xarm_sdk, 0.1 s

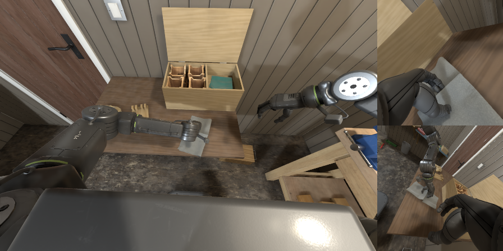R 407 -275 241, 1 0 -100, 42 91 0, 43, tips 12 12 104, 19 67 105, 5 67 106, -8 33 56, -18 33 50. L 456 -23 13, 0 0 -100, -96 27 0, 34, tips 12 -15 104, 20 -61 105, 5 -62 105, -9 -34 55, -18 -33 50. Base. Head 3 57. Camera 122 2 613, 54 3 -84, 5 -100 0
right.set_servo_cartesian([406.5, -274.9, 241.4, 179.8, 0.4, 155.2])
right.set_gripper_position(451)
right.move_thumb(12.4, 11.7, 104.4)
right.move_index(19.4, 67.2, 105.2)
right.move_middle(5.2, 67.0, 105.6)
right.move_ring(-8.3, 33.5, 55.5)
right.move_little(-17.9, 32.9, 50.1)
left.set_servo_cartesian([455.6, -23.1, 13.1, -179.8, -0.1, -105.9])
left.set_gripper_position(360)
left.move_thumb(12.3, -14.8, 104.3)
left.move_index(20.1, -61.2, 105.3)
left.move_middle(5.1, -61.8, 104.9)
left.move_ring(-8.7, -34.2, 55.1)
left.move_little(-18.1, -33.1, 50.0)
base.move(0.0, 0.0, 0.0)
head.move(2.9, 57.4)

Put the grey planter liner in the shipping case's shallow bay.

right.set_servo_cartesian([406.6, -275.0, 241.3, 179.8, 0.4, 155.2])
right.set_gripper_position(449)
right.move_thumb(12.5, 10.9, 104.4)
right.move_index(19.4, 67.0, 105.1)
right.move_middle(4.8, 67.4, 105.7)
right.move_ring(-8.3, 33.4, 55.5)
right.move_little(-17.7, 32.9, 50.2)
left.set_servo_cartesian([455.3, -22.8, 11.8, -180.0, 0.0, -105.9])
left.set_gripper_position(280)
left.move_thumb(12.3, -18.8, 104.3)
left.move_index(20.1, -56.2, 105.3)
left.move_middle(5.1, -57.9, 104.9)
left.move_ring(-8.7, -34.2, 55.3)
left.move_little(-17.6, -33.1, 49.4)
base.move(0.0, 0.2, 0.0)
